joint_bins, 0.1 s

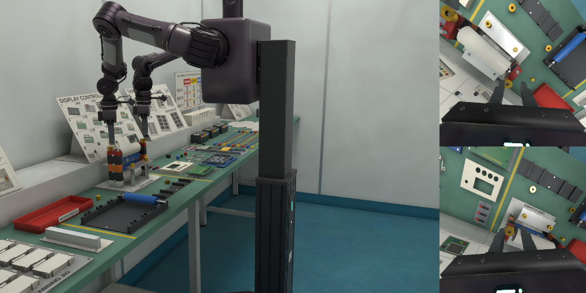R joints 99 25 -113 92 -71 8 127, 500 -107 211, 0 0 -100, -49 87 0, 33. L joints 109 9 -132 82 -53 24 -160, 539 72 210, -1 0 -100, -59 81 1, 33. Torso joints 852. Base. Camera -420 1302 525, 37 -90 -22, -93 -38 -1

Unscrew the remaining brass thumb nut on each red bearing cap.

123 126 127 121 130 126 133 77 123 123 124 120 131 130 120 77 128 128 128 128
